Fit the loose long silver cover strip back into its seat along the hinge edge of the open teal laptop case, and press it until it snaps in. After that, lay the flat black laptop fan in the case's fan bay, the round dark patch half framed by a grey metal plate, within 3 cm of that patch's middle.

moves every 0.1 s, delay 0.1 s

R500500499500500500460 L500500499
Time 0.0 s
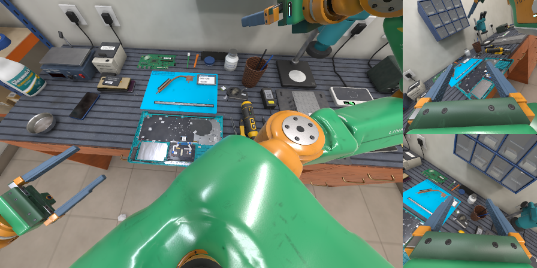C565 R533541346480549585590475535080e582542279 L434578270568507573568531434080e423581185

R496505499499498499460
R488514500497494498460
R480523501494491496477
R473531501492488495500
R469536501491485494500
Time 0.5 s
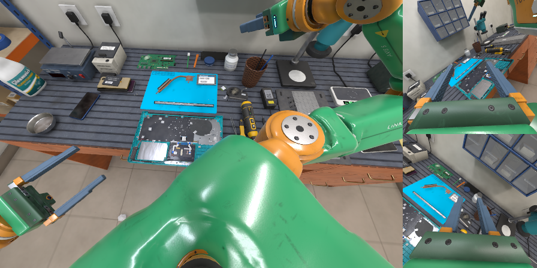C565 R527548347475556579585474545033e582542282 L434578270568507573568531434080e423580185

R467538500490484493500
R466539499490484493500
R467540500490484494500
R467539500490484494500
R467538499490484494500
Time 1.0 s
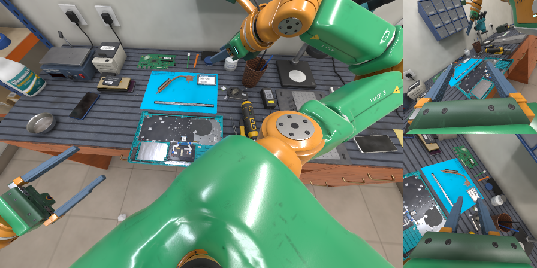C565 R511568348463571560567475570033e577541294 L434578270568507573568531434080e423580185

R468538499490484494500
R468539499490484493500
R468539500490484493500 L501500499
R469538500491484494500
R471539499491484494500
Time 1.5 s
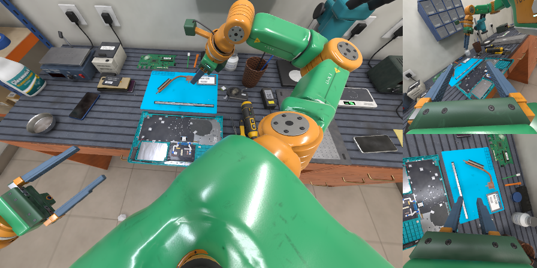C565 R491591349460586530537485592033e563549312 L434578270568507573568531434080e424580184

R473540498491484494500
R476540498491485494500
R480537499492487494500
R487532499495491496500
R493525499
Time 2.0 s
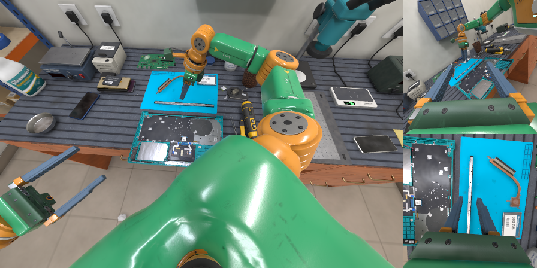C565 R479611348465593505511499599033e544560320 L434578270568507573568531434080e424580184

R497515500500499500500
hold
hold
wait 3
R501499498
hold
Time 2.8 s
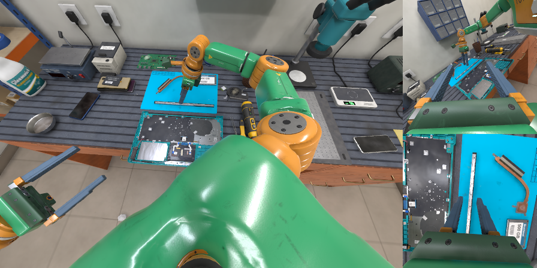C565 R476618348466594502507500600033e540563321 L434578269568507573568531434080e424580184

hold
R501501500500500500492
R501507501
R501514502
R501517502501500501500
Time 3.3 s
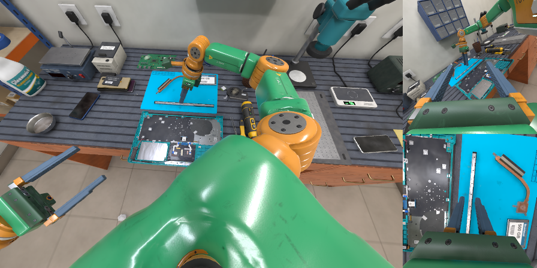C565 R476619349466594502507500600025e540563320 L434578269568507573568531434080e424580184

R501516501
R501512500
R500509499500500500500
R500505499
hold
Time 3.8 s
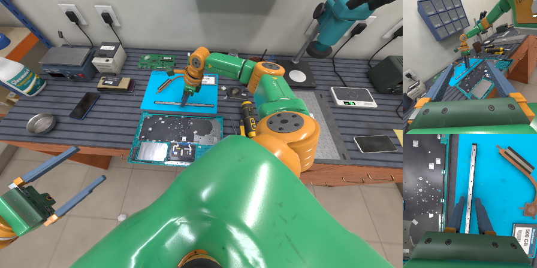C565 R476627349466594503507500600025e539566320 L434578269568507573568531434080e424580184

R501501499
R501500499500500500475
hold
hold
hold
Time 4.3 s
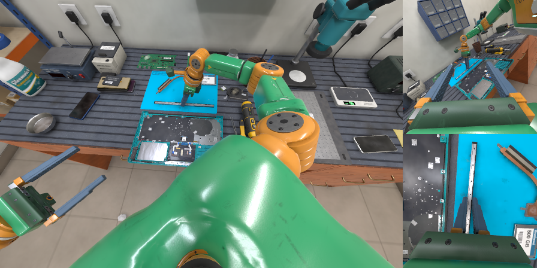C565 R477628349466594502507500600010e539566320 L434578269568507573568531434080e424580184

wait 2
R501491498
R501483495
R501483484e509490501
R501488473
R502495468
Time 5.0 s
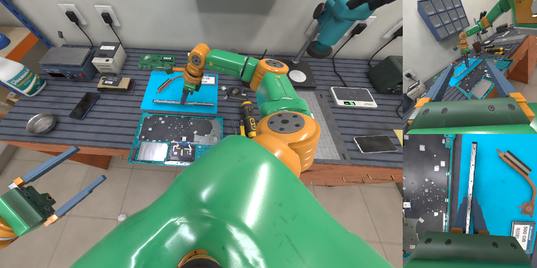C565 R477622346466594503508499600010e542564320 L434578269568507573568531434080e424580184

R502501469
R501507478
R501511487
R500507494
hold
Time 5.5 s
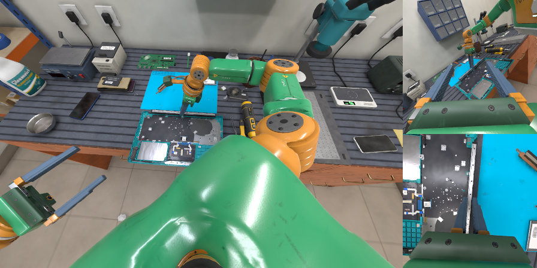C565 R477624334466594503508500600010e546564319 L434578270568507573568531434080e424580185

R501500499
hold
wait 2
R501501500
R501503501
R502504501
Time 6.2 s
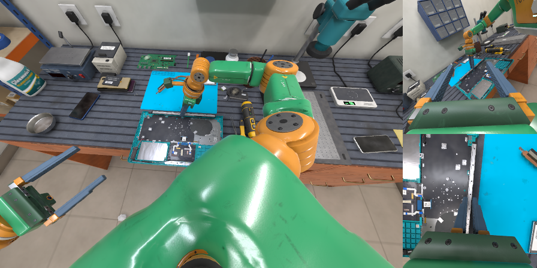C565 R477625334466594503507500600010e546564319 L434578270568507573568531434080e424580184

R501504500
R501503500
R501503500
R501503499500500499500
R500502499
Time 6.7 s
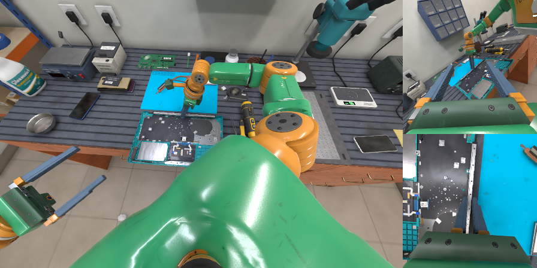C565 R477627334466594503507500600010e546565318 L434578270568507573568531434080e424580184

R500501499
R501502499
R501502500
R501500500
hold
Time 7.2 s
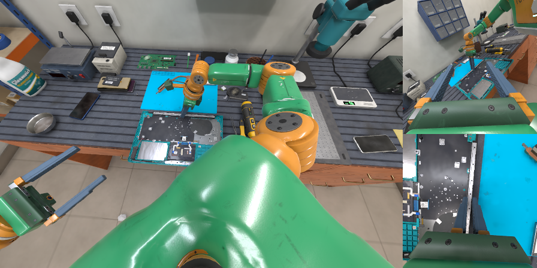C565 R477627334467594503507500600010e546565319 L434578270568507573568531434080e424581185

hold
hold
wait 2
R500500498
R499501498
R499501498
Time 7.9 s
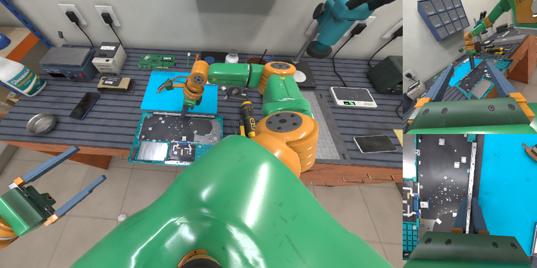C565 R477627334467594503507500600010e546565318 L434578270568507573568531434080e424580184

hold
hold
R500500499
hold
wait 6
R500500499500500500510
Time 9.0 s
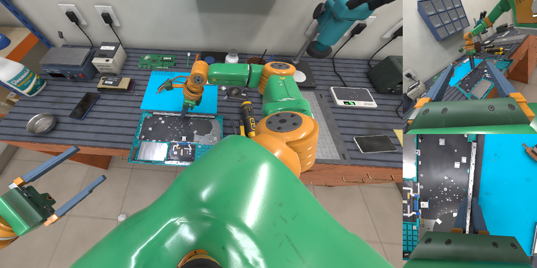C565 R477627334467594503507500600010e545565318 L434578270568507573568531434080e424580184

R500500499500500500507
hold
hold
R501499500
R501497499
R501495499
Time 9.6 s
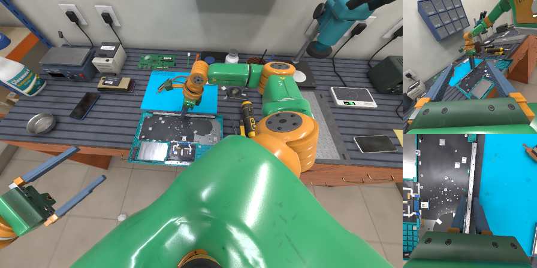C565 R477627334467594503507500600017e546565318 L434578270568507573568531434080e424580184

R500495499
R500497499
hold
hold
R501499499500500501483
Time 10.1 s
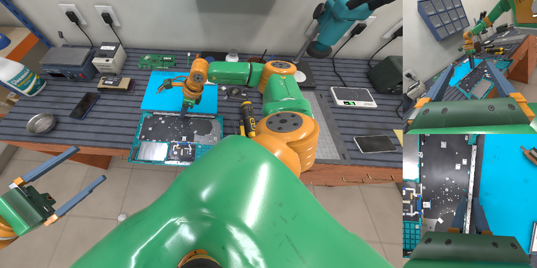C565 R477625334467594503507500600017e546564319 L434578270568507573568531434080e424580184

hold
hold
hold
R500501499
R500503500
R501504500
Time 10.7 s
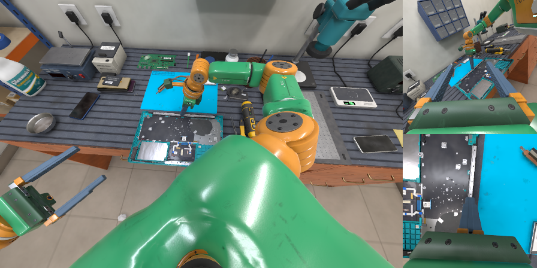C565 R477625334466594503507500600000e546564318 L434578270568507573568531434080e424580184

R501505499
R501505499
R501507499
R501508499
R501509499
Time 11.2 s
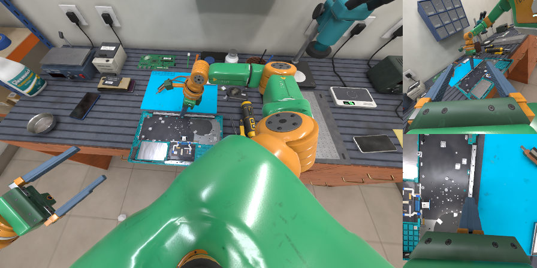C565 R477627334465594503507499600000e546565319 L434578270568507573568531434080e423581185

R501510499
R501511499
R501511499
R500501501
R500501500499500499500
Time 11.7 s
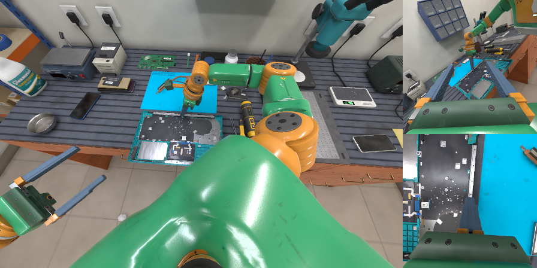C565 R476627335465594504507499600000e546565319 L434578270568507573568531434080e423581186

hold
hold
hold
hold
R502500498499500499516
